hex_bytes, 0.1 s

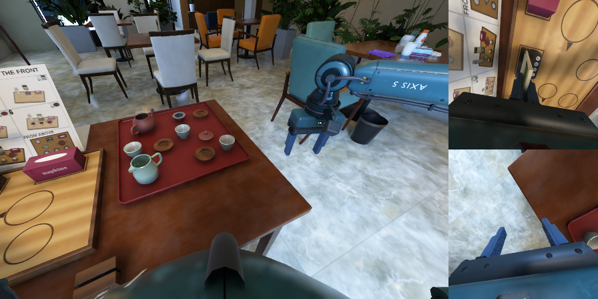R 223 322 346, 0 100 -1, -100 0 -7, 74. L -687 285 272, 0 100 0, 41 0 -91, 5. Base. Head 0 43. Camera 1178, 0 68 73, 100 0 0

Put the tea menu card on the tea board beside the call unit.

800800800800800800532800800800800800800C06800800800800800
